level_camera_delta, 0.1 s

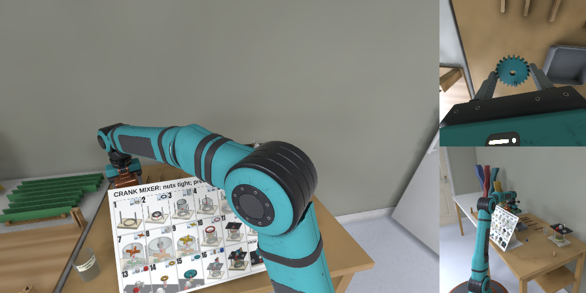R -347 500 590, 0 100 0, 88 0 48, 69. Base. Camera 1393, 0 47 88, 100 1 0

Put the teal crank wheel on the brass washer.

R565479538500513500490 B500500500
